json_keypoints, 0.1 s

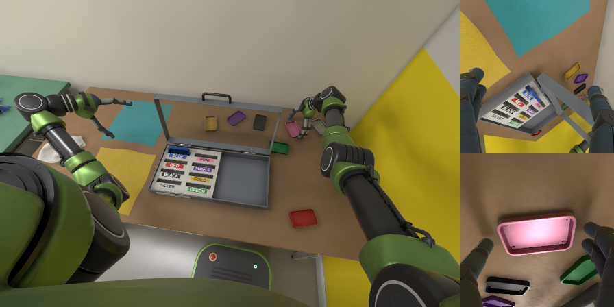R 774 -192 867, -14 21 -97, -90 -43 4, 115, tips 0 -66 146, 12 66 146, -12 65 146. L 524 553 1032, 31 -45 -84, 78 -39 49, 126, tips 0 75 145, 12 -74 147, -12 -74 147. Base. Camera 103 15 1599, 52 10 -85, 19 -98 0
{"right": {"points": [791.0, -217.0, 983.4, 835.0, -162.9, 864.8, 713.6, -221.3, 869.7], "thumb": [0.0, -66.4, 145.8], "index": [11.5, 65.6, 146.4], "middle": [-11.5, 65.3, 146.4]}, "left": {"points": [487.6, 607.1, 1132.8, 581.1, 524.4, 1068.4, 467.4, 581.1, 996.2], "thumb": [0.0, 75.2, 145.4], "index": [11.5, -74.1, 146.5], "middle": [-11.5, -74.1, 146.5]}, "base": [0.0, 0.0, 0.000]}

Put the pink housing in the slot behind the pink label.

{"right": {"points": [791.0, -217.0, 975.6, 835.6, -163.1, 857.0, 714.1, -221.3, 861.5], "index": [11.5, 64.8, 146.4], "middle": [-11.5, 64.5, 146.4]}, "left": {"points": [487.7, 607.1, 1132.9, 581.2, 524.5, 1068.4, 467.5, 581.2, 996.3]}}
